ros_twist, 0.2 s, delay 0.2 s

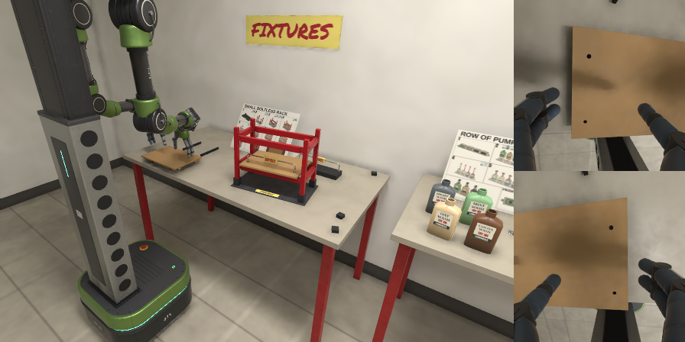R 410 1 837, 5 15 -99, 1 -99 -15, 100, tips 0 -59 146, 12 57 147, -12 58 147. L 410 213 837, 5 -15 -99, 0 -99 15, 100, tips 0 59 145, 12 -58 146, -12 -58 146. Base. Camera -608 -1243 1477, 73 53 -44, 59 -81 1

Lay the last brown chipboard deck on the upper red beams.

right_twist: {linear: {x: 0.002, y: 0.008, z: -0.104}, angular: {x: 0.00, y: 0.00, z: 0.00}}
right_gripper: {position: 0.100}
right_thumb: {thumb_x: 0.000, thumb_y: 0.000, thumb_z: 0.000}
right_index: {index_x: 0.000, index_y: 0.000, index_z: 0.000}
right_middle: {middle_x: 0.000, middle_y: 0.000, middle_z: 0.000}
left_twist: {linear: {x: 0.002, y: -0.016, z: -0.104}, angular: {x: 0.00, y: 0.00, z: 0.00}}
left_gripper: {position: 0.100}
left_thumb: {thumb_x: 0.000, thumb_y: 0.000, thumb_z: 0.000}
left_index: {index_x: 0.000, index_y: 0.000, index_z: 0.000}
left_middle: {middle_x: 0.000, middle_y: 0.000, middle_z: 0.000}
cmd_vel: {linear: {x: 0.000, y: 0.000}, angular: {z: 0.00}}
